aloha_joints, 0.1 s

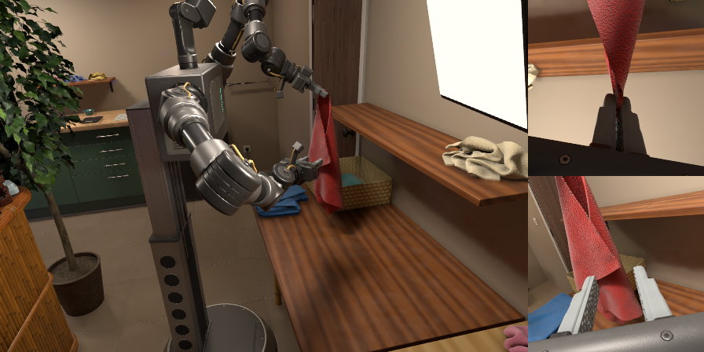R joints 71 64 -119 133 31 -5 -126, 450 -150 414, 54 84 -7, 84 -54 0, 40. L joints 149 -8 -118 129 -68 -13 -148, 507 47 594, 83 5 -56, 7 98 19, 3. Torso joints 940. Base. Camera 354 -1197 822, -6 92 -40, 100 4 -6
[2.599, -0.141, -2.059, 2.245, -1.180, -0.223, -2.581, 0.03, 1.234, 1.114, -2.076, 2.318, 0.534, -0.086, -2.204, 0.36, 0.940, 0.000, 0.000, 0.000]

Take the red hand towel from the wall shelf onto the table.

[2.600, -0.141, -2.058, 2.246, -1.179, -0.223, -2.582, 0.02, 1.234, 1.115, -2.076, 2.319, 0.534, -0.086, -2.205, 0.36, 0.940, 0.000, 0.000, 0.000]
